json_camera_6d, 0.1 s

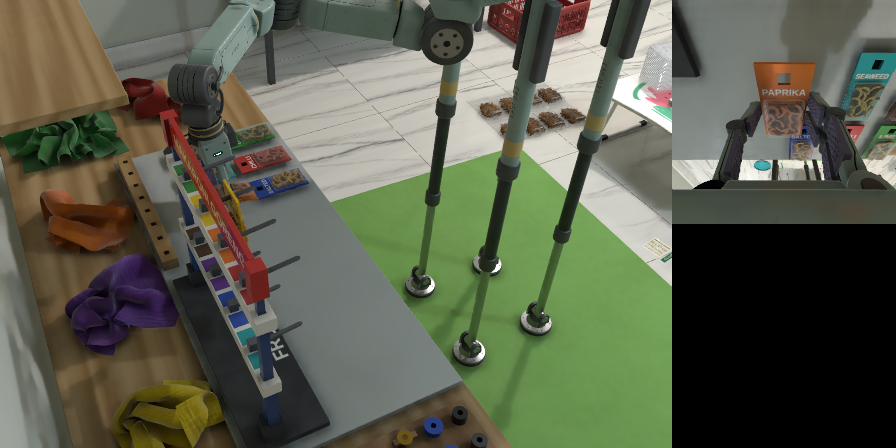R -219 -68 1385, 9 69 72, -45 -61 65, 57. Base. Camera 1742, 0 -73 -68
{"arm": {"position": [-0.219, -0.068, 1.385], "rotation": [-0.890, 0.381, -0.250, -0.445, -0.615, 0.651], "gripper": 0.057}, "base": [0.000, 0.000, 0.000]}

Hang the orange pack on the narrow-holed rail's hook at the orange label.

{"arm": {"position": [-0.200, -0.065, 1.344], "rotation": [-0.895, 0.272, -0.354, -0.444, -0.613, 0.654], "gripper": 0.056}, "base": [0.000, 0.000, 0.000]}
